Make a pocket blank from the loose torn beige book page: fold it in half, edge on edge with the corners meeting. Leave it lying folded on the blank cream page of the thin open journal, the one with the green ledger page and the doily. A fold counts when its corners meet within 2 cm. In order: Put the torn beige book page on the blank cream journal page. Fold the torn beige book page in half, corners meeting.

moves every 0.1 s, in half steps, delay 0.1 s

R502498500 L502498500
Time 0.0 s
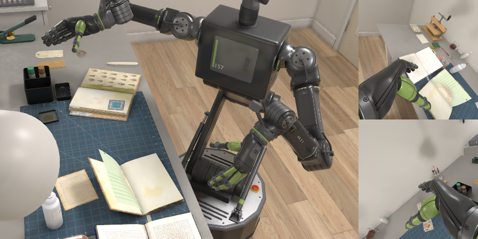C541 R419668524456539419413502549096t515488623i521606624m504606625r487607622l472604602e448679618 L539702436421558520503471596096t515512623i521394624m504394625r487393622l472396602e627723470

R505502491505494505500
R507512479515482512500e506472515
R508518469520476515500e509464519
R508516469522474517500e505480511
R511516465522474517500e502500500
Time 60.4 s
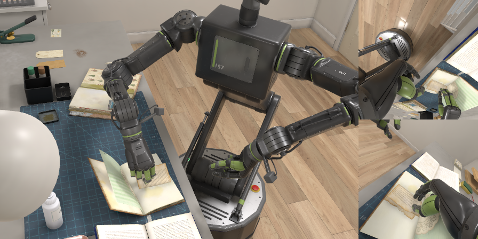C541 R492743460504600509543507410014t515532625i524561625m506562625r490540566l479539560e461711547 L545724451407534513464409481014t515473624i515433625m507457574r490460566l478461559e646656464

R552484517500512500500
R554488519500512500500
R541490514502508500500
R519494507502504500500
hold
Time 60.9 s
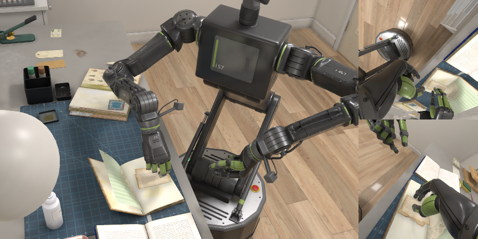C541 R504739463504599509535507407014t515532625i524562625m506562625r490540566l479539560e462712546 L545724451407534513464409481014t515473624i515433625m507457574r490460566l478461559e646656464

hold
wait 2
R499498504
hold
hold
R498502502
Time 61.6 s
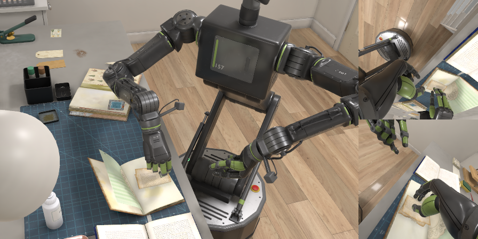C541 R504739463504599510535508407014t515532625i524562625m506562625r490540566l479539560e462712546 L545724451407534513464409481014t515473624i515433625m507457574r490460566l478461559e646656464

R498514500498500500500
R498526498
R498530498
R499526496
R498520498
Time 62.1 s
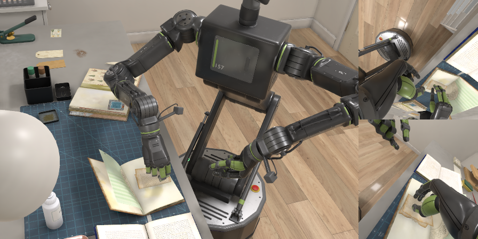C541 R504744463504600509535507407014t515532625i524562625m506562625r490540566l479539560e463714547 L545724451407534513464409481014t515473624i515433625m507457574r490460566l478461559e646656464

R500514500
R500510502498502500500
R500508502
R500506502
R500502502
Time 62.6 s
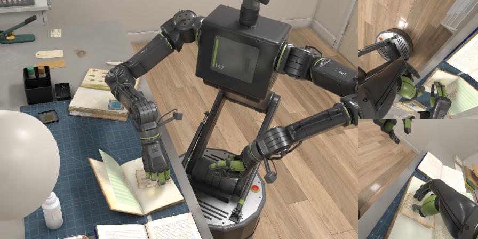C541 R504749462504600508534506406014t515532625i524562625m506561625r490540566l479539560e463717548 L545724451407534513464409481014t515473624i515433625m507457574r490460566l478461559e646656464

hold
hold
R500500502t500500499
R500504502m500501501
R499510504
R499512504
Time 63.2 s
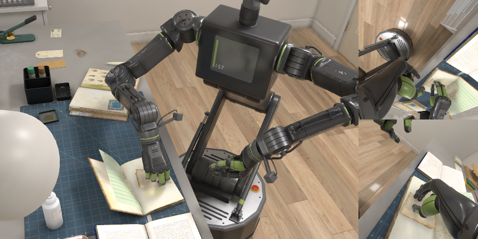C541 R504749462504600508534506406014t515532624i524562625m506561625r490540566l479539560e463717548 L545724451407534513464409481014t515473624i515433625m507457574r490460566l478461559e646656464

R499514504
hold
R499516506t500506499i500499500m500500501r500500499l500500499
R499516506t501510497i500497499m500498499r500500497l500500497
Rt501510497i500497499m500497499
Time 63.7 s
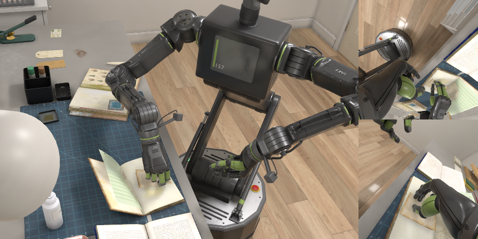C541 R504749462505600507534505406011t515533624i523560625m506559624r490540566l479539560e463717548 L545724451407534513464409481014t515473624i515433625m507457574r490460566l478461559e645656464

R499516508t501505499m500498500r500500497l501500497
Rt500501500m500500501r500500497
Rt499491503i500504502m500505503r500500502l500500502
Ri500506503m500507504r500500502l500499502
R497516508i501507503m500507504r500500502l500500502
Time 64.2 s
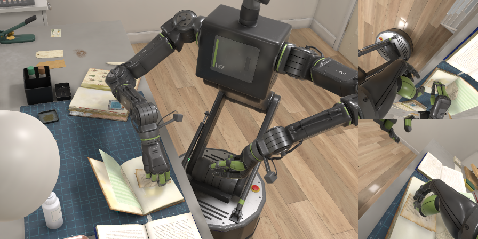C541 R504750461505600507534505406002t516539622i523557624m506557623r490540562l479539557e463717548 L545724451407534513464409481014t515473624i515433625m507457574r490460566l478461559e645656464

Rt499495501m501507503r500500502l500500502
Ri501507502m501508503
R499518506l500500501
Rt500497501i501507502m501508504
R499506504506498501500i501508502m501509504
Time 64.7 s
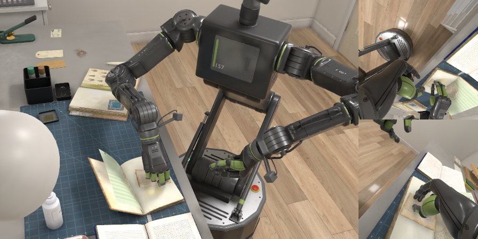C541 R504749462505600507534505406012t515532624i523559625m506559624r490540566l479539560e463717548 L545724451407534513464409481014t515473624i515433625m507457574r490460566l478461559e645656464

R499490504t500498500
R490480499506500501500t500501500m500508503
R478476495i500500499
R469484492t500502500i500496499m500497499
R463498493i500495499m500494498
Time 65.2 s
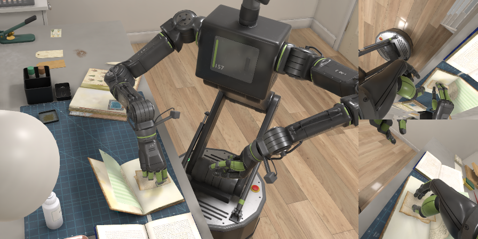C541 R500746461504599510534508406021t515531625i524566626m507568628r490540566l479539560e463715546 L545724451407534513464409481014t515473624i515433625m507457574r490460566l478461559e646656464

R473512494
R488522498
R498524500
R500518502
R499516504i500501500m500501501
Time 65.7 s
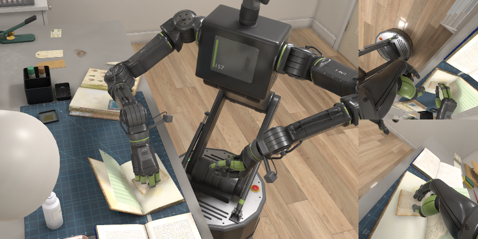C541 R496749459505599510535508406013t515532625i524560625m507561624r490540566l479539560e463715547 L545724451407534513464409481014t515473624i515433625m507457574r490460566l478461559e646656464

hold
Rt500500499
R497514506i500503501m500503502
hold
Ri500504501
R497516506m500504503
Ri500505502m500505503
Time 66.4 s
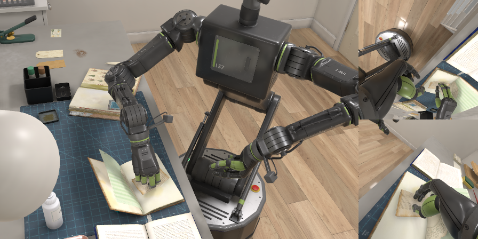C541 R496749459505599509535507406012t515532624i524560625m506560624r490540566l479539560e463715547 L545724451407534513464409481014t515473624i515433625m507457574r490460566l478461559e645656464

hold
R497518506i500506502
Rm500506503
R497518506
Ri500507501
Rm501506504
Rm501507504
Ri501506502
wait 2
R497496506i501506502m501508504
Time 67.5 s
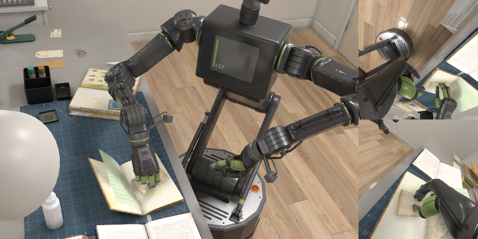C541 R496749459504600509535507406013t515532624i523561625m506561625r490540566l479539560e463715547 L545724451407534513464409481014t515473624i515433625m507457574r490460566l478461559e645656464

R497474506
R498454500502496500500i501502500
R497446496500490502500i500496499m499498499
R490466487500480500500i500495498m499494497
R483490478500468500500
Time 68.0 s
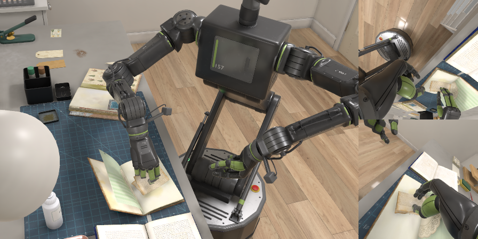C541 R495741458503599510539508408018t515532624i524564626m507566628r490540566l479539560e462711545 L545724451407534513464409481014t515473624i515433625m507457574r490460566l478461559e646656464

R479502473500464500500
R479502473500466500500
R488502484500478500500
hold
hold
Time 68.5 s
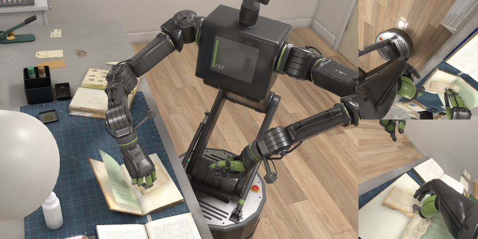C541 R490742452501599512562509422015t515532624i524562625m506562626r490540566l479539560e466707537 L545724451407534513464409481014t515473624i515433625m507457574r490460566l478461559e646656464

hold
R498504502500498500500t500493501i500507501m500507500
R498510502500496500500t500492501i500508501m500508500
R500514502500494500500t500493500i500506500
R502514502498494500500
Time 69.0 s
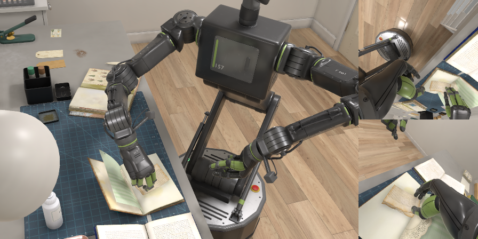C541 R490743453500599512563509423028t515526625i524568626m506569626r490540566l479539560e466707537 L545724451407534513464409481014t515473624i515433625m507457574r490460566l478461559e646656464

R500514502498496500500
R498512502500496500500
R500512502500494500500
R500512502500494502500
hold
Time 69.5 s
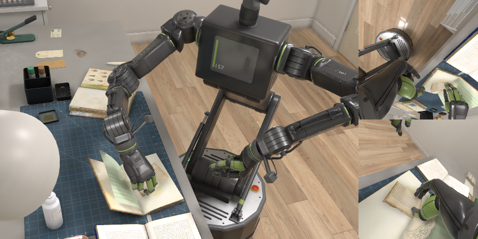C541 R490747453500599511567508427031t515524624i524569625m506570626r490540566l479539560e467709536 L545724451407534513464409481014t515473624i515433625m507457574r490460566l478461559e646656464

R500500502500498500500
hold
hold
R500498502
R500504502
R500510502
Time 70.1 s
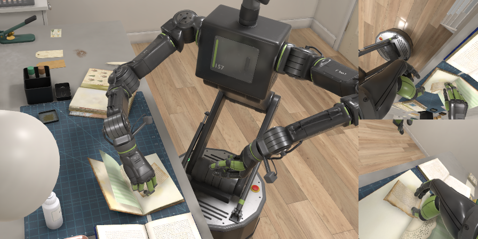C541 R490748452499599511568509427031t515524624i524569625m506570626r490540566l479539560e468709536 L545724451407534513464409481014t515473624i515433625m507457574r490460566l478461559e646656464

R499512504
R499512504
R499516504i499501500
R499518506
R497518506i500503501
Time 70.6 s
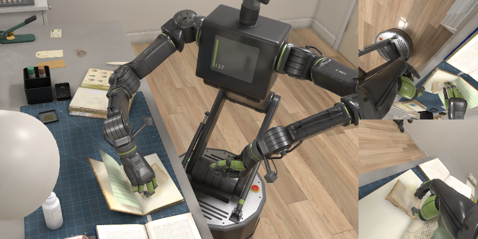C541 R491750452500599510568508427029t515524624i524568625m506568625r490540566l479539560e468710536 L545724451407534513464409481014t515473624i515433625m507457574r490460566l478461559e646656464

R497518506i500503501
R497520506i500504501m501503501
Ri500504502
Ri500505502m501504501
hold
Rm500504501
Ri500506501
Ri500507502
R497512506m500504502
R497506506504502503500i500507502
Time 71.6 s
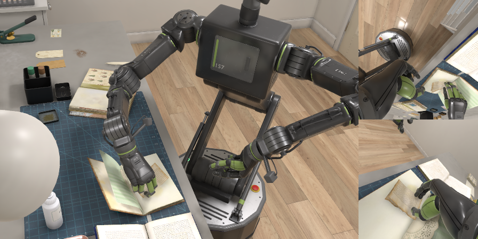C541 R491750452501600510568507427030t515523624i523568625m506569625r490540566l479539560e468710536 L545724451407534513464409481014t515473624i515433625m507457574r490460566l478461559e645656464

R499506506504510503500i500507501
R501506506502520502500m500502501
R503506506502526502500
R503506506502526500500i501506501
R503504506502526500500i501505501m500500501
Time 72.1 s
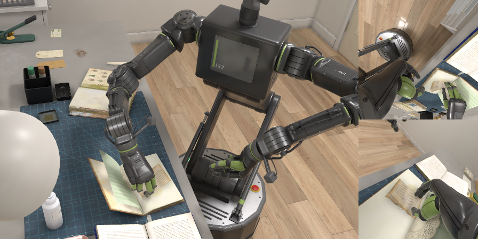C541 R491749453501599511559508420033t515523624i523571626m506572626r490540566l479539560e467711539 L545724451407534513464409481014t515473624i515433625m507457574r490460566l478461559e646656464

R503504506502524500500m500499500
Ri501503500
hold
R502506502500502502500i501502500
Rm500498499
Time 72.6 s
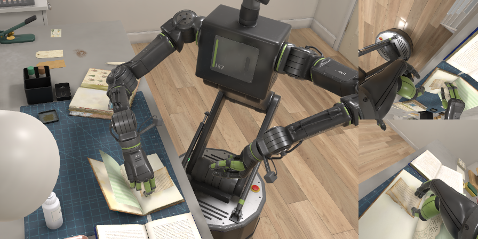C541 R491749453503599511546508412033t515523624i524572626m507572626r490540566l479539560e465713541 L545724451407534513464409481014t515473624i515433625m507457574r490460566l478461559e646656464

R499504504502500500500i501502500
Ri500502500
Ri500501500
R501500504t501503500i500499500m500499500
R501480504t501507499i499496499m500497499r500501498l500500498
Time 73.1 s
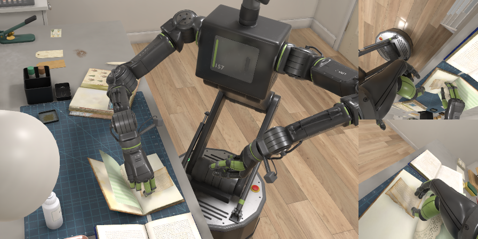C541 R491749453503599511546508411032t515523624i524572625m507570625r490540566l479539560e465713541 L545724451407534513464409481014t515473624i515433625m507457574r490460566l478461559e646656464

R499456504t501511498i499494499m500495499r500500497l501500497
R500438502t500508498
R505440507t499494501i501502501m500503501r500500502l500500502
R528448516r500500502l500500502
R545464524
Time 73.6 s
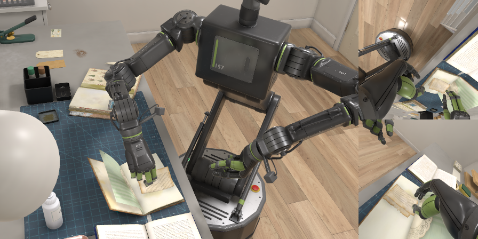C541 R492737454503599511545509411024t515529623i524568625m507568625r491540565l479539559e464708540 L545724451407534513464409481014t515473624i515433625m507457574r490460566l478461559e646656464

R534478519i500501500r500500501
hold
hold
hold
R500508502t500505500i500495500m500495500
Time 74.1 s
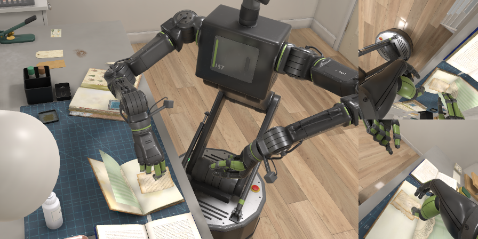C541 R498734457503599511545509411030t515524624i524570625m507570625r491540566l479539559e464708540 L545724451407534513464409481014t515473624i515433625m507457574r490460566l478461559e646656464

R500518500
R498522500i500495500m500495500
R498522500t500504500i500495500m500496500
R498522500t500501500i500499500m500499500
R500520500t501506499i499497499m500497499r499501499l500500499
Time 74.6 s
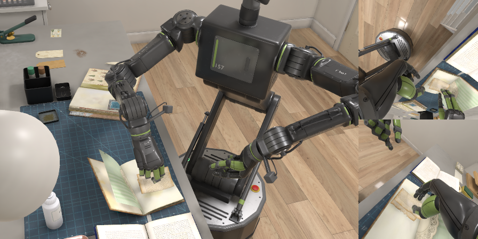C541 R498739456503599511545509411017t515530624i524563625m507563625r491540566l479539559e464710540 L545724451407534513464409481014t515473624i515433625m507457574r490460566l478461559e646656464

R500520500t500501500i500499500m500499500r499500500l500500501
R500520502t501504499i500497499m500497499r500500499l500500499
R500520502t500500501i500501500m500499500r500500501l500500501
R500520502t500505499i500498499m500498499r500500499l500500499
R500520502t500499500i500501500m500500501r500500501l500500501
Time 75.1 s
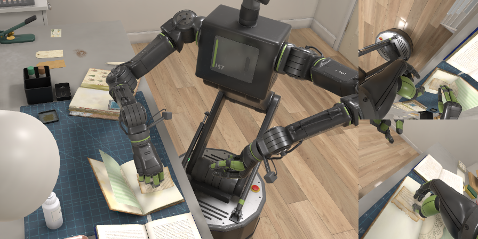C541 R498745456503599511546509411012t515534624i524561625m507561625r490540566l479539559e465713541 L545724451407534513464409481014t515473624i515433625m507457574r490460566l478461559e646656464

R500518502t500498501i500501501m500501501
R500510502i500501501
R500502502t500498500
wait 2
R500498502
R500504502
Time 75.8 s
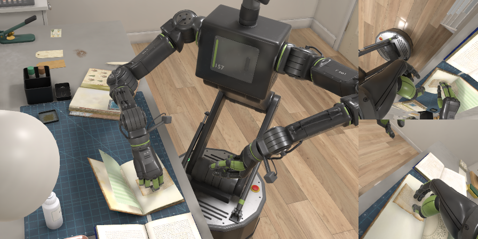C541 R498748456503599511546509411014t515532624i524562625m507561625r490540566l478539560e466714542 L545724451407534513464409481014t515473624i515433625m507457574r490460566l478461559e646656464

R500510502
R502512502
R499512504
R499512508m500503501
R496512512
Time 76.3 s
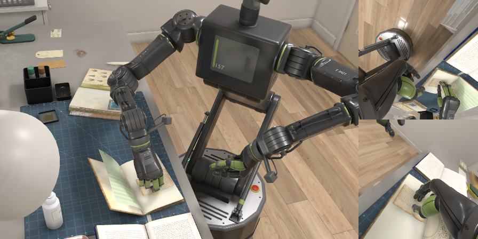C541 R498749456503599510546508411013t515532624i523560625m506559624r490540566l478539560e466715542 L545724451407534513464409481014t515473624i515433625m507457574r490460566l478461559e646656464

R496510514i500502501
R496512516m500503502
R496512518t500502500i500499500m500499500r500500499
R493512519t500507499i500496499m500496499r500500498l501500498
R493512519t501509497i500495498m500495498r500500497
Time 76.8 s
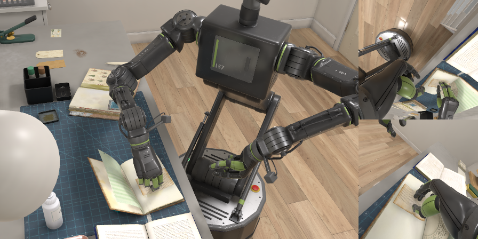C541 R497749458503599510545507411014t515532624i523562626m506562625r490540566l478539560e465715544 L545724451407534513464409481014t515473624i515433625m507457574r490460566l478461559e646656464

R496510518t501506498m500497499r500500497l501500497
Rt500501500i500499500r500500497
Rt500498501i500501501m500501501r500500497l500500497
Ri500502501r500500497
Rt500497501r500501498l500501498
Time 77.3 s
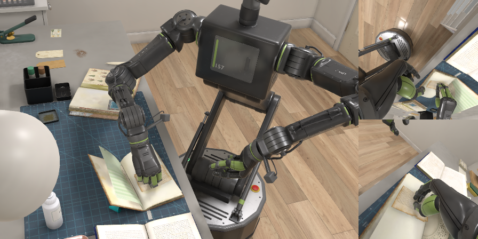C541 R497750460503599510545508411002t516539622i523557624m506557623r490540562l479539556e464716546 L545724451407534513464409481014t515473624i515433625m507457574r490460566l478461559e645656464

Ri500502501m500502501l500501500
R497496506t499496501i500503501m500503501r500501501
R499474506t499493501i501507502m500507502r500500502l500500502
R499452504t499489501i501510501m500510501
R500442502t500489501i500510501m500510501r500500502l500500502
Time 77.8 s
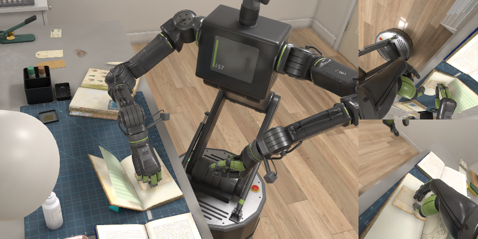C541 R496748460503599511546509411011t515534624i523561625m506561625r490541561l478540555e463715546 L545724451407534513464409481014t515473624i515433625m507457574r490460566l478461559e646656464

R495448505494500497500i500506500r500500502
R488456511483500492500r500500502l500500502
R481472518476500487500r500500502
R477486519472500484500r500500502
R475494519468500484500l500500501
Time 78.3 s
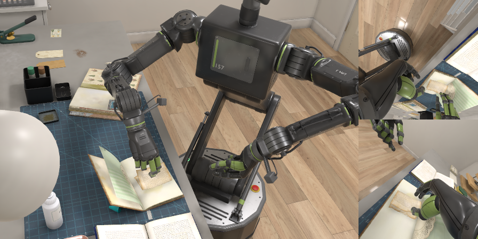C541 R494736462508600500546497411031t515523625i524570626m506571625r490540564l478540558e460713550 L545724451407534513464409481014t515473624i515433625m507457574r490460566l478461559e646656464

R477496519468498482500
R478498517468498482500l501499501
R478498517468500484500
R482498514475500489500
R491498507489500494500
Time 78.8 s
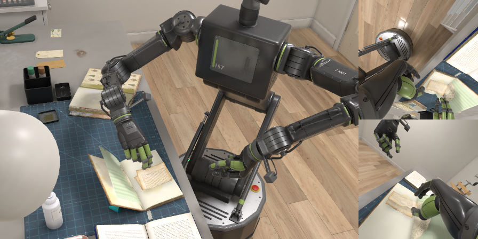C541 R488735465524593471543464417032t515523625i524570626m506571625r490540566l479539559e457722568 L545724451407534513464409481014t515473624i515433625m507457574r490460566l478461559e646656464

hold
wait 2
R502498502
hold
R502498502
hold
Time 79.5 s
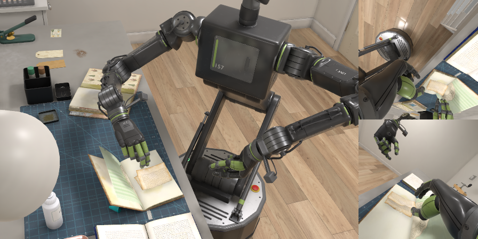C541 R487735466526591467542459419032t515523625i524570626m506571625r490540566l479539559e458723571 L545724451407534513464409481014t515473624i515433625m507457574r490460566l478461559e646656464

hold
R503512496
R503528490
R504534486
R504532486498498500500
R503528490
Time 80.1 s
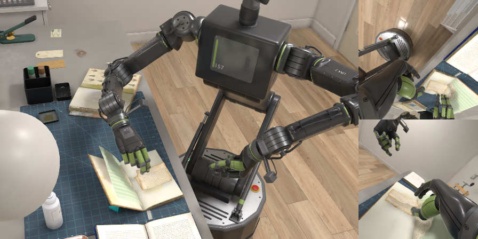C541 R488741463526591467542459419032t515523625i524570626m506571625r490540566l479539559e459725570 L545724451407534513464409481014t515473624i515433625m507457574r490460566l478461559e646656464

R505522493
R503516494
R503514494
R504510497
R504508499
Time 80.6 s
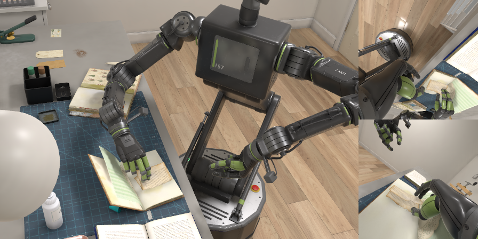C541 R489747461526590467543458420032t515523625i524570626m506571625r490540566l479539559e462728568 L545724451407534513464409481014t515473624i515433625m507457574r490460566l478461559e646656464

R502504500
hold
hold
hold
hold
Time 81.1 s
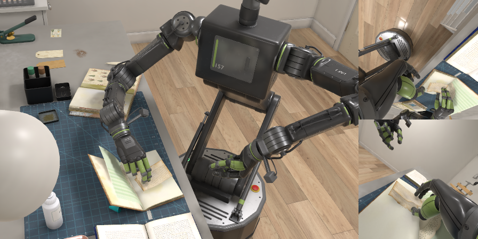C541 R489747461526591467543458420031t515524625i524570626m506571625r490540566l479539559e462728568 L545724451407534513464409481014t515473624i515433625m507457574r490460566l478461559e646656464

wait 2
Rt500499500
Ri498498500m499497500
hold
Ri498498500m499497500
Ri499497500m499498500
Ri499497500
Rm499499500
hold
Ri500499500
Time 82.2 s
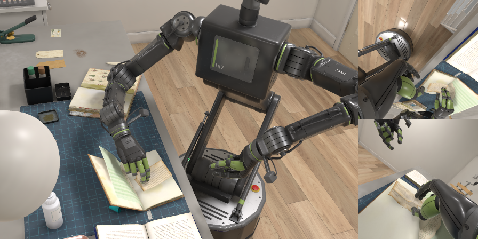C541 R489747461526591467543458420027t515524624i521565626m504566625r490540566l479539559e462728568 L545724451407534513464409481014t515473624i515433625m507457574r490460566l478461559e645656464

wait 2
R504502497509498505500
R505504493521498511500
R507504493524500513500
R507504493524502513500
R505504495522500513500
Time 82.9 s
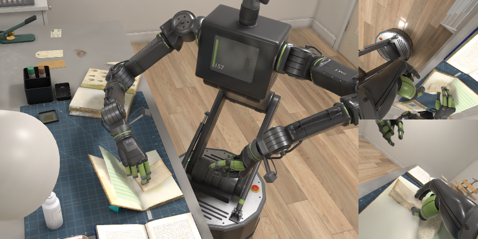C541 R490748460521595478545471416026t515524624i521565626m504566625r490540566l479539559e461725562 L545724451407534513464409481014t515473624i515433625m507457574r490460566l478461559e645656464

R505504495520500513500t500499500
R505504495517500510500
R504504497515500510500
hold
hold
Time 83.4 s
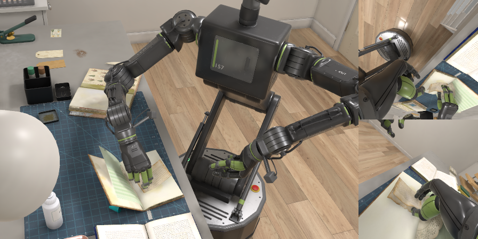C541 R490749459510599496547492412027t515523624i521565626m504566625r490540566l479539559e462719553 L545724451407534513464409481014t515473624i515433625m507457574r490460566l478461559e646656464

R500500502500500500500
hold
hold
R500502502502500500500
R500504500504500503500
R502504498506500503500
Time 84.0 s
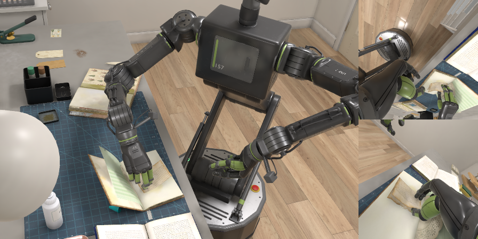C541 R490749459509600499547495412027t515523624i521565626m504566625r490540566l479539559e462719552 L545724451407534513464409481014t515473624i515433625m507457574r490460566l478461559e646656464

R502504498507500505500
R502504500506500503500
hold
R500502502500500500500
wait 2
R500504502
R499504504498500500500
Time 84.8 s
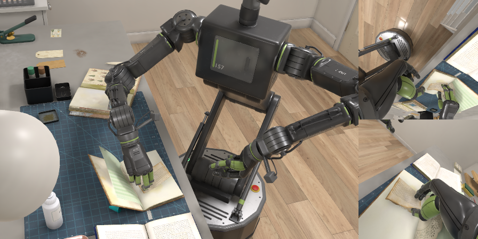C541 R491750458506600503547500412027t515522624i521564625m504566625r490540566l479539559e463717549 L545724451407534513464409481014t515473624i515433625m507457574r490460566l478461559e646656464

R499504504496500497500
hold
R500506502
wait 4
R502506502500500500500
R502508502
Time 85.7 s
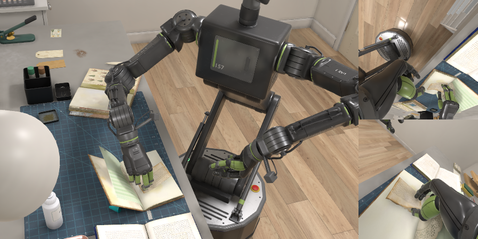C541 R490750459507600502547499412027t515523624i521564625m504566625r490540566l479539559e463718550 L545724451407534513464409481014t515473624i515433625m507457574r490460566l478461559e645656464

hold
R500510502
hold
hold
Ri500502500m500503500
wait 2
Ri500502500m500503500
Ri500503500
Rm500503500
Ri500503500m500504500
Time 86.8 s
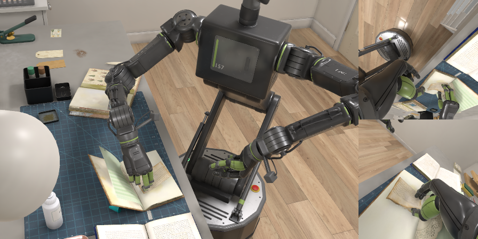C541 R490750458506600503547499412029t515523624i521566625m504569625r490540566l479539559e463717549 L545724451407534513464409481014t515473624i515433625m507457574r490460566l478461559e645656464

Ri500504500
Rm500504500
Ri500504500m500505501
Ri500505500
Ri500505501m500505501
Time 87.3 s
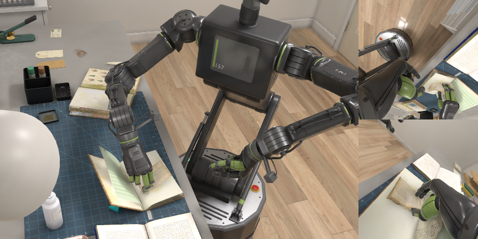C541 R490750458506600503547499412034t515523624i521571625m504574625r490540566l479539559e463717549 L545724451407534513464409481014t515473624i515433625m507457574r490460566l478461559e645656464

Ri500505500m500504500
Ri500504500
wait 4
Ri500498500m500497500
Ri501498501m500497501
Ri501498501
